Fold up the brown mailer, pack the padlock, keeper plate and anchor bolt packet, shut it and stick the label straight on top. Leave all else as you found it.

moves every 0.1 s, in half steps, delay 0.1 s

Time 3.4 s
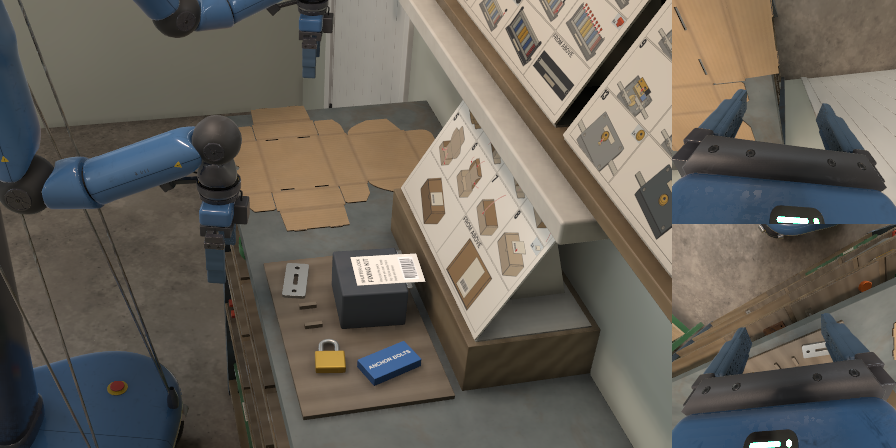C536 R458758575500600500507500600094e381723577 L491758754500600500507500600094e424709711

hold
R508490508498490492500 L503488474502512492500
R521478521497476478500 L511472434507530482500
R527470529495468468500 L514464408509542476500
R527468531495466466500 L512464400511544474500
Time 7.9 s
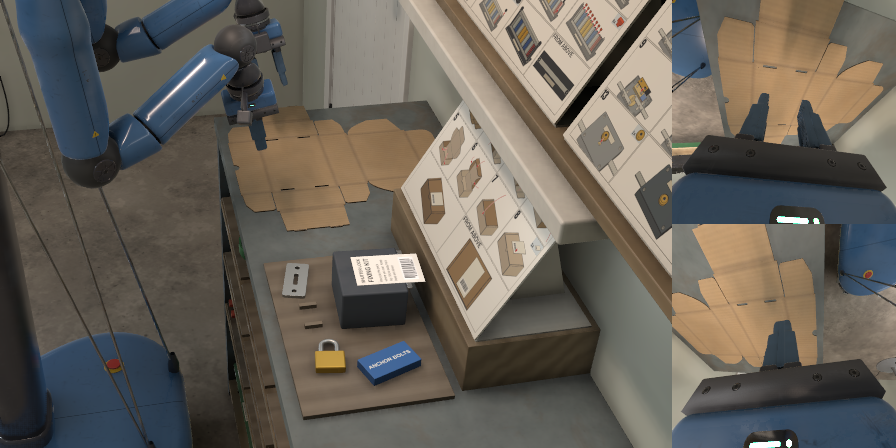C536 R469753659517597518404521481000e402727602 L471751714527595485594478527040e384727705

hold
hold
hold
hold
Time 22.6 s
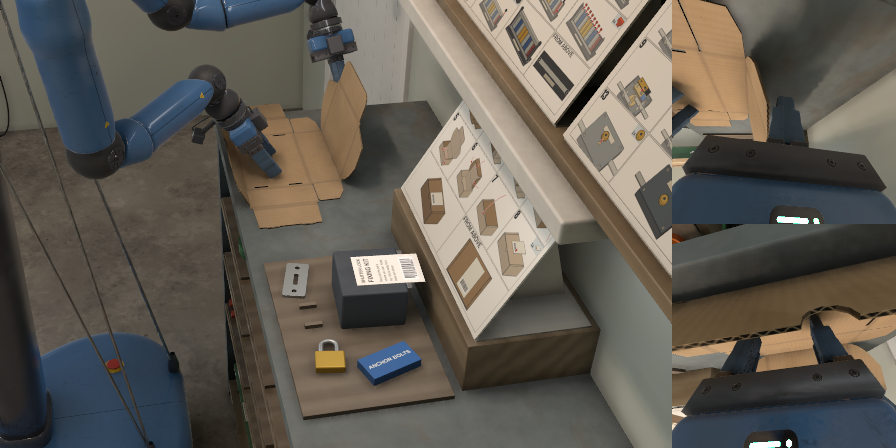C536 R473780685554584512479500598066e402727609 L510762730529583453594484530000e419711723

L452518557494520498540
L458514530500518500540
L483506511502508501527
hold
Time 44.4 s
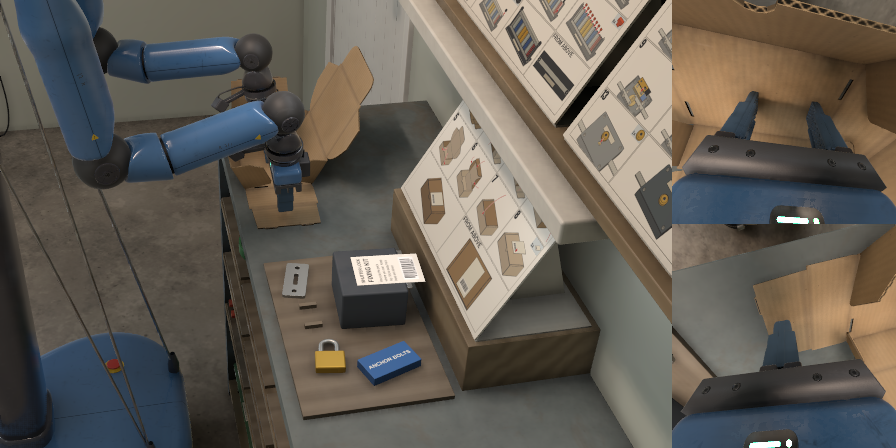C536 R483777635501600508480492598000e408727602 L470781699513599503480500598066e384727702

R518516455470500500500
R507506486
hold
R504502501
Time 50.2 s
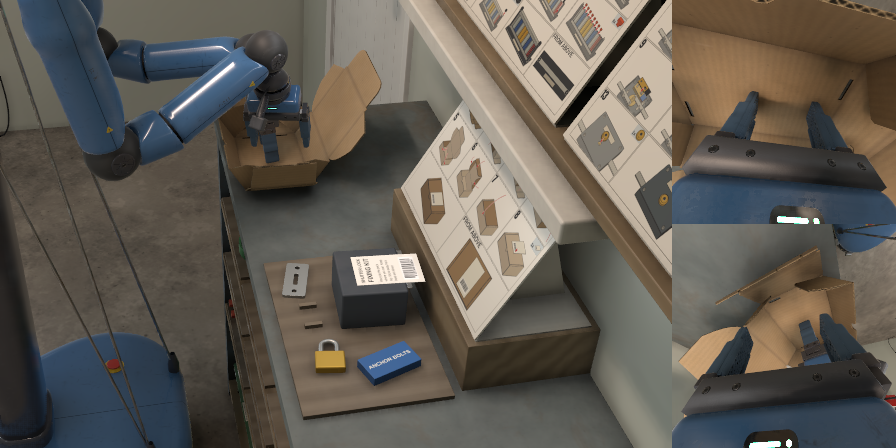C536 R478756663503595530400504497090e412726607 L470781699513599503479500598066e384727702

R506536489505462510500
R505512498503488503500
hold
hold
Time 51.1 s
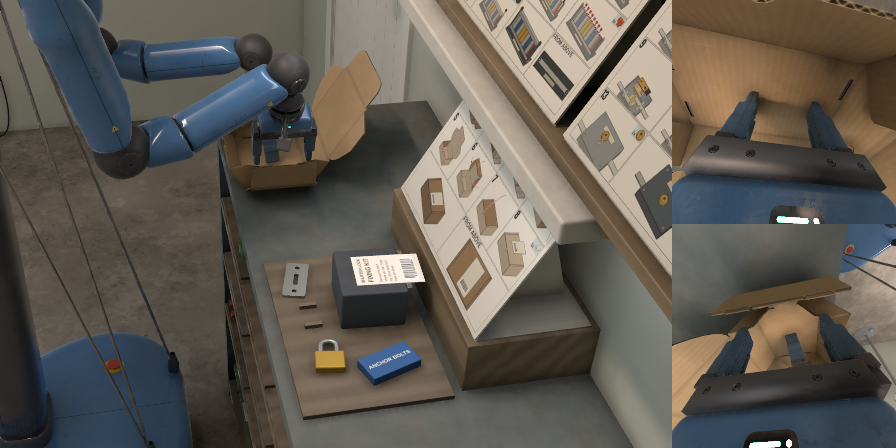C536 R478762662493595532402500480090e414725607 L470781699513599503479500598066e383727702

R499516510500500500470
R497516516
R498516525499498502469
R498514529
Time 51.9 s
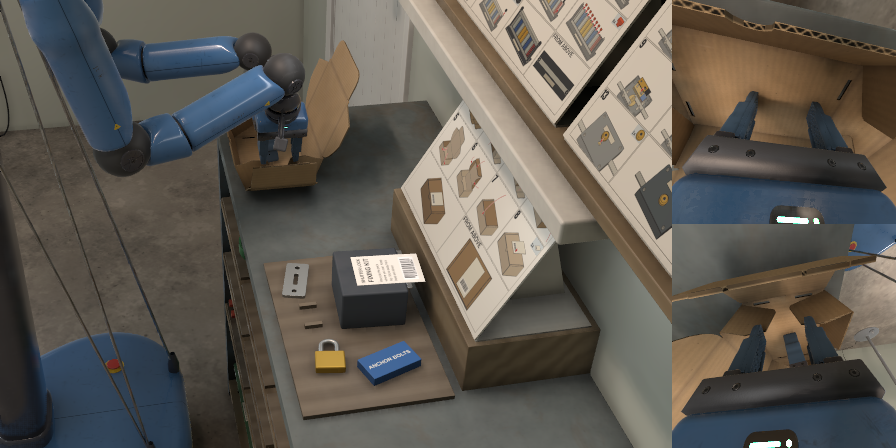C536 R477765669494595531402501479053e414725609 L470776699514599503480500598065e383727702

L497398527488498473487
L495400538486498467500
L494408547483498469500
L496440571483498477500
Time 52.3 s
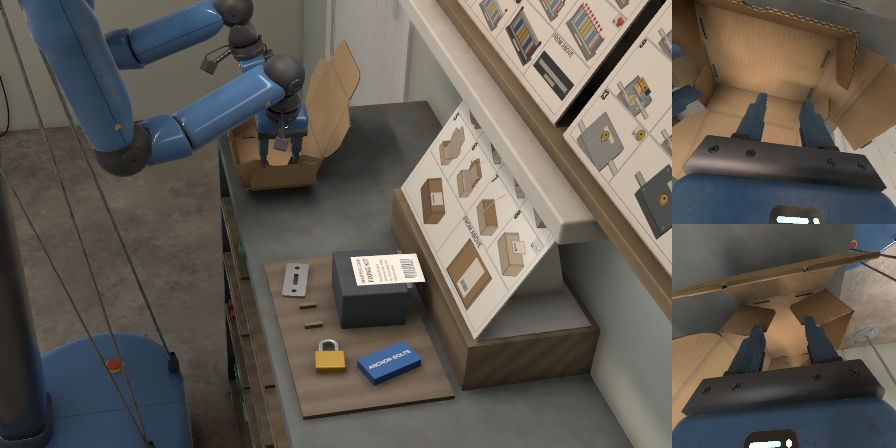C536 R477765669494595532402501479053e414725609 L469757704530595496480511597045e376727702

L496476594482498485500
L497498605481498489500
L496508607482498491500
L495512609483498494500
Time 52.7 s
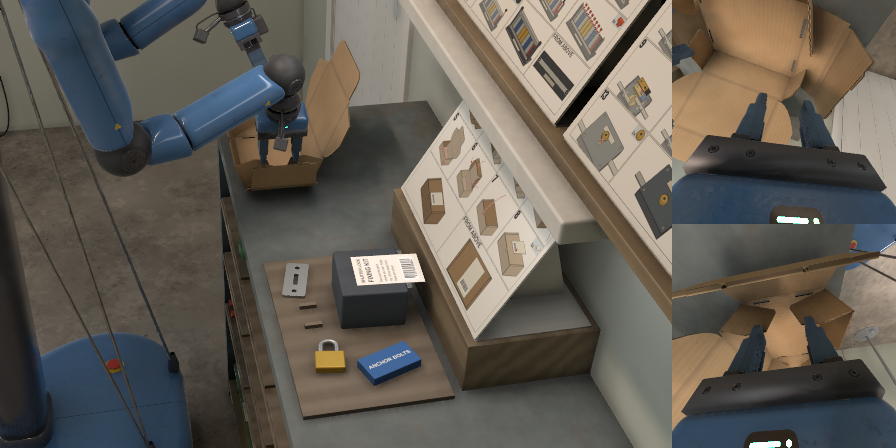C536 R477765669494595532402501479053e414725609 L468749726544588481481529594045e376727705

L496516607484498492500
L497530599486496491500
L500546583488496492500
L503564546490496492500
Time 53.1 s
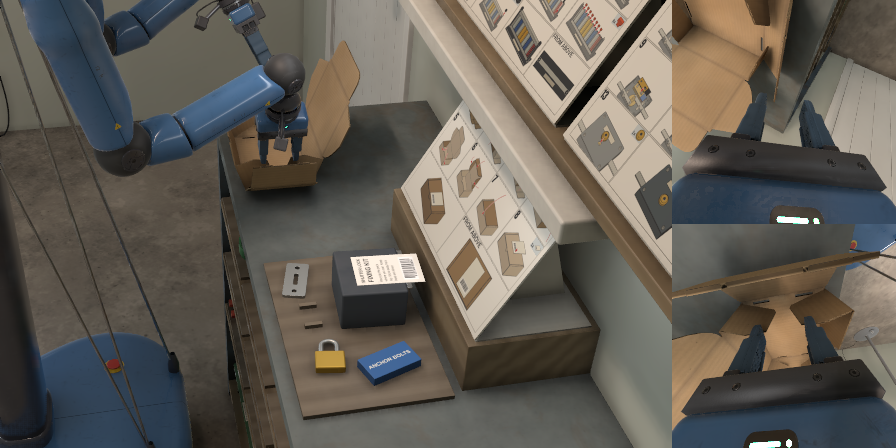C536 R477765669494595532402501479053e414725609 L466753746549582472482541589045e381727711

L507570505494496492500
L511538464498494489500
L516500436499492485500
L518482424500490481500
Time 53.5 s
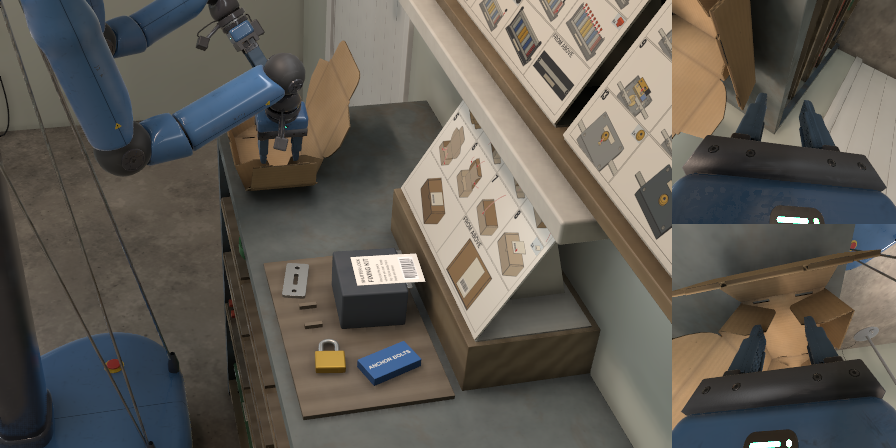C536 R477765669494595532402501479053e414725609 L468764747558576470482548586045e377727707

R501512498499500502485 L517482423500488481500
R501518498 L516484425500488481500
R503524499497502501472 L516488429502490482500
R503526499 L511494457
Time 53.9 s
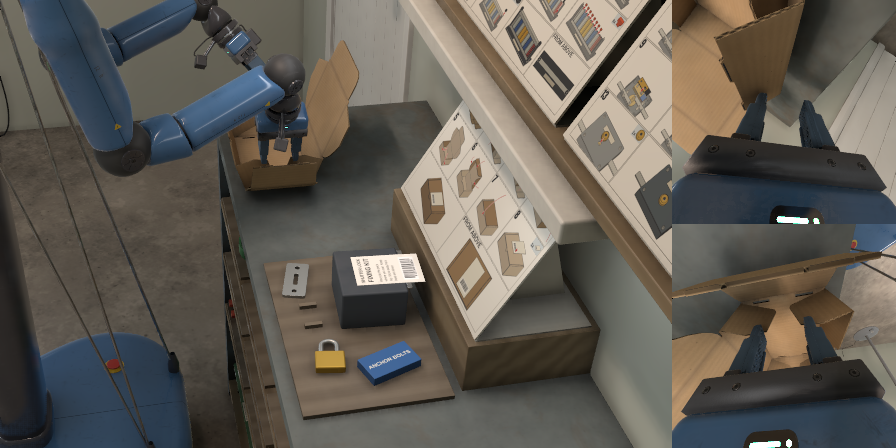C536 R477766669494595532402501479037e414725608 L471760731571567476482550585045e364727697

R502524501499500502500 L505500485
hold
L502504501500500500500
hold
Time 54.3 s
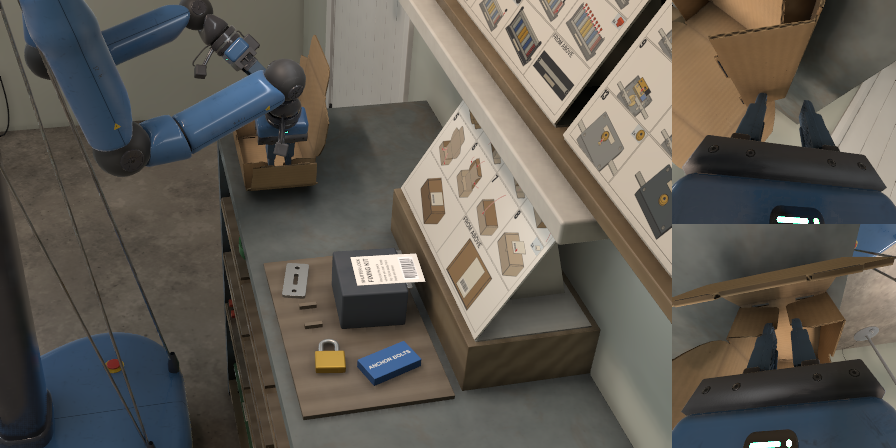C536 R477768669494594532402500479023e414725608 L472759727573565477482550585045e363727697

hold
hold
hold
L511506468
L519512441502502501500
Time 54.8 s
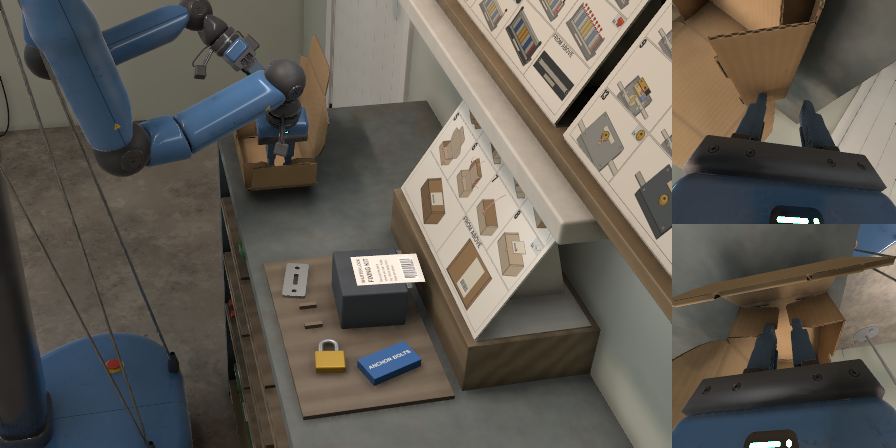C536 R477768669493594532402500479023e414725608 L472760726573564478482550585045e363727696

L517522445508502503500
L511528462516502503500
L508532477521500505500
L504534489525500507500
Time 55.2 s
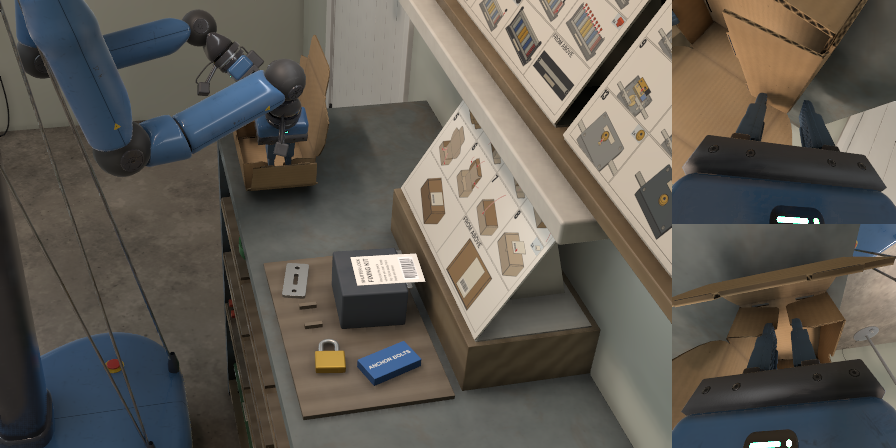C536 R477768669494594532402500479023e414725608 L475765715571568484482540590045e358726697

L504530495528500506500
L503526497530500506500
L504524499529500508500
L504522501529500508500
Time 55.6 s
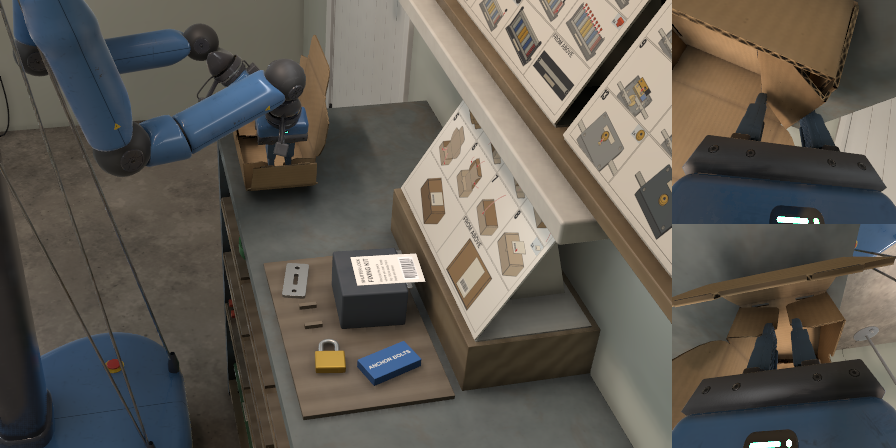C536 R477768669494594532402500479023e414725608 L475771714568573500480518596045e357726699

L504520501530500506500
L504516501526500505489
L502512505516500503500
L501508509506500502476
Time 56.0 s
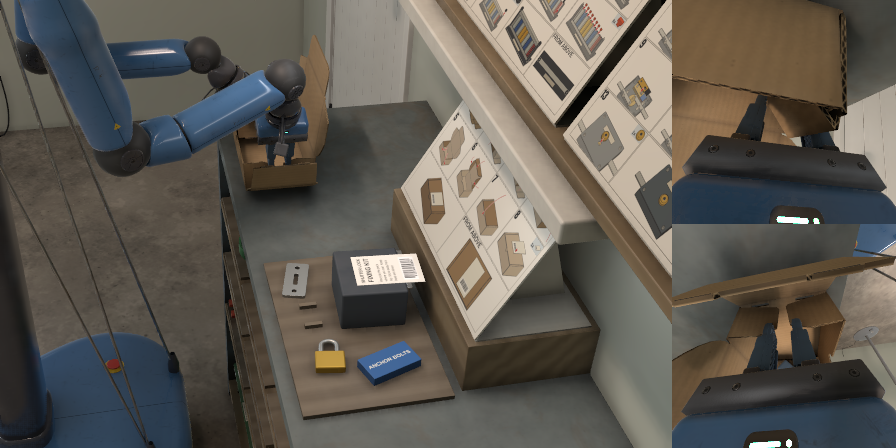C536 R477768669493594532402500479023e414725608 L475774714566574513480500598045e357726701

L500504511
R501516498 L500504511500500500490
R501516498 L500504511500500500490
L502502513502500501490
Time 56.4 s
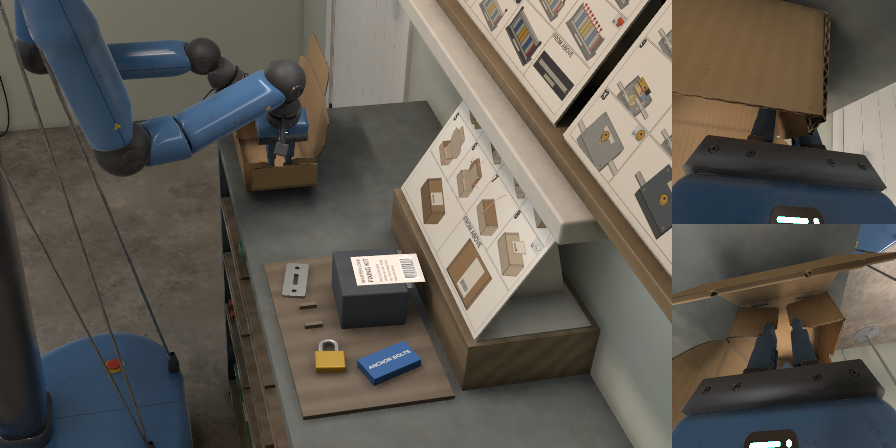C536 R477768669494594532402500479023e414725608 L475775716566574513480500598024e357726701

L502502513502498501490
L501502509502498501490
L502502507502500501491
L502502505502500501492
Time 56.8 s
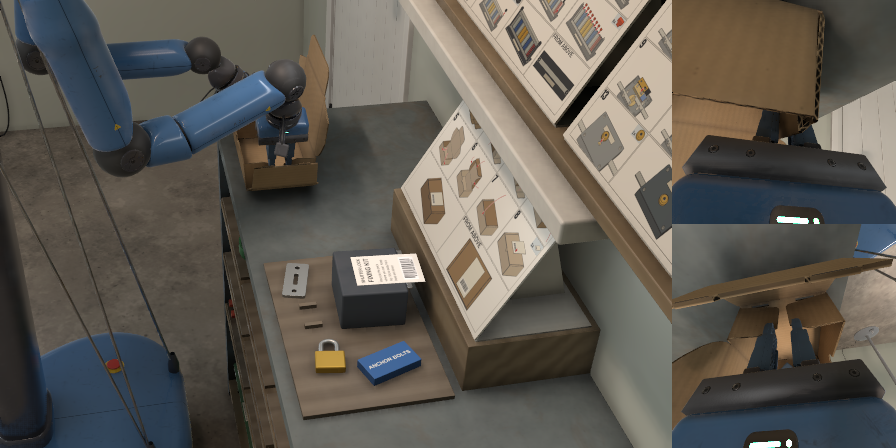C536 R477768669494594532402501479022e414725608 L474775717566574513480501598016e357726700

L502502505504498501500
L502508507514498503500
L501514509520500505500
L501524509516500503510
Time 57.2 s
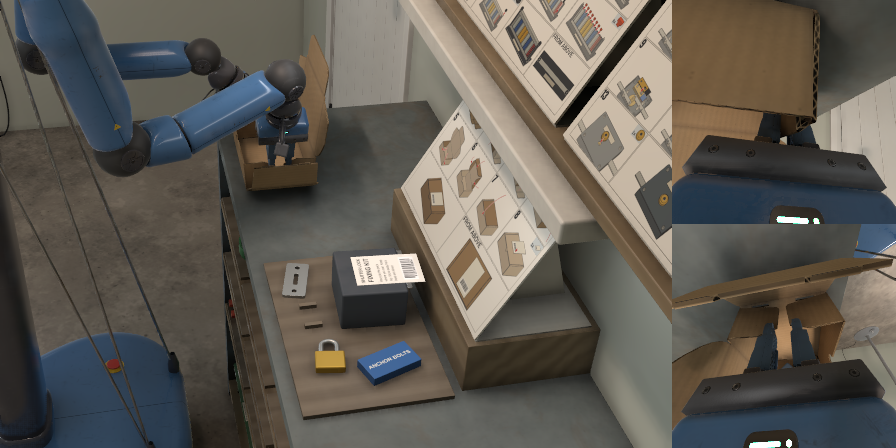C536 R477768669494594532402501479022e414725608 L474775718565574517480495598015e357726701

L502532507
L501540504
L501540504
L501528504503500503494
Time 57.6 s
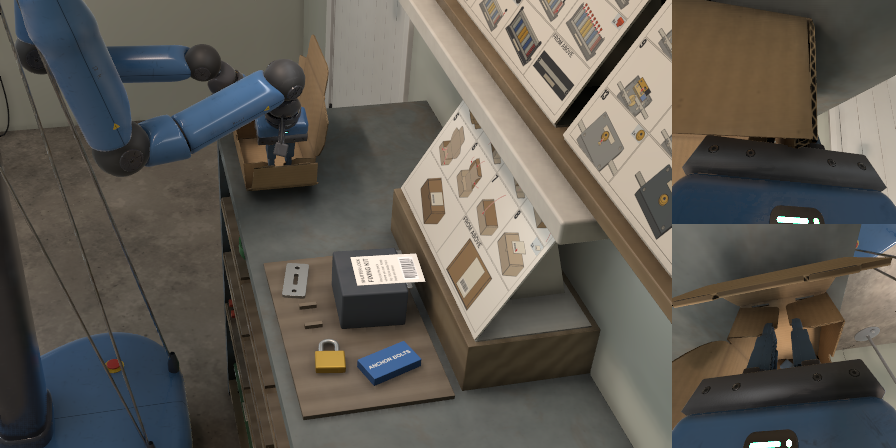C536 R477768669494594532402501479023e414725609 L474777718564574520480491598025e358726701

L501512503504500501500
L503502503507500498500
L503496503
L504502501
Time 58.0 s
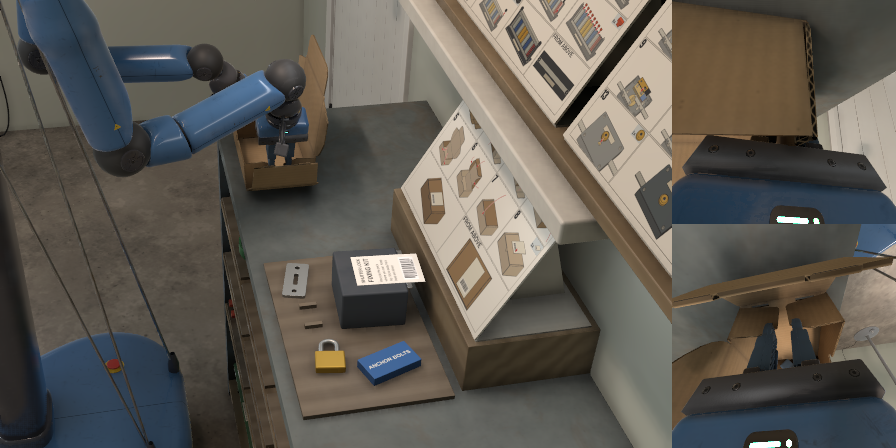C536 R477768669494594532402501479023e414725608 L474777718562575522481488597018e358727701

L504510501503500497500
L504516501
L504524501
L502528501
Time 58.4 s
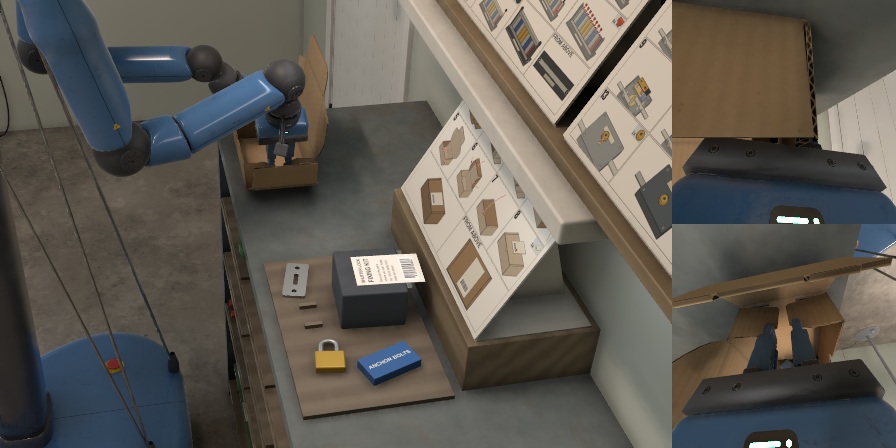C536 R477768669494594532402501479023e414725608 L474778718563574523480487597018e358726702

L502532501
hold
hold
L503528503
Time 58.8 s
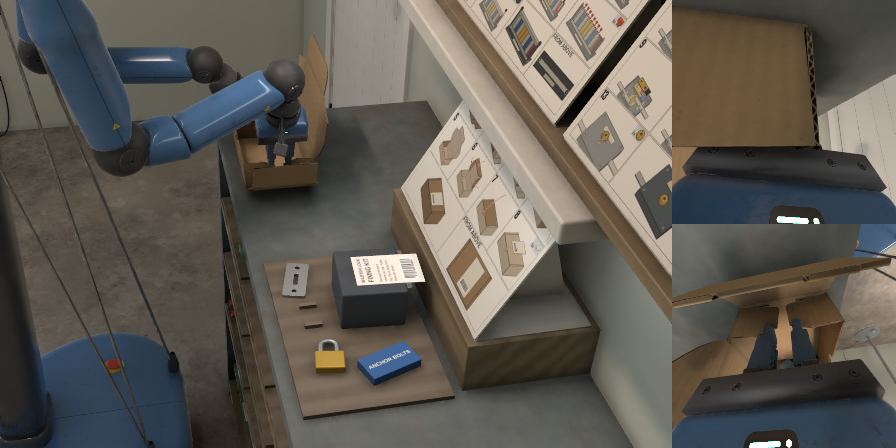C536 R477768669494594532402501479023e414725608 L474778718562575522480487597018e359727702

hold
hold
hold
hold
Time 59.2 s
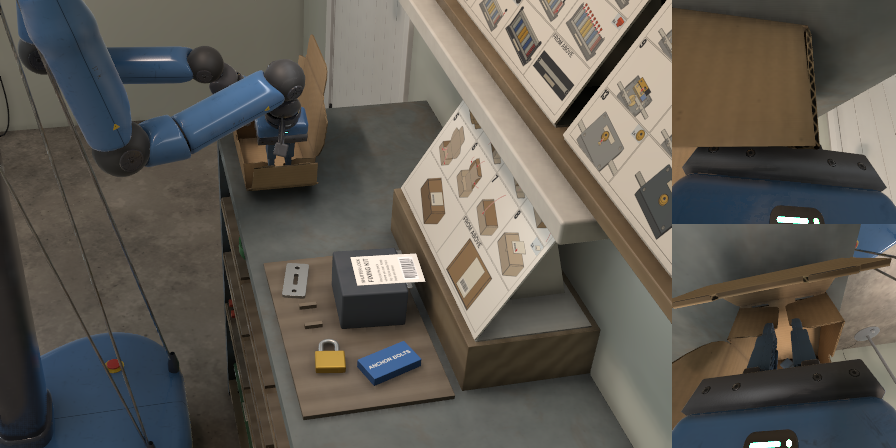C536 R477768669494594532402501479023e414725608 L474778718562575522480487597018e359727702

L504526501
hold
L504522499494500494491
L506516496482500491491
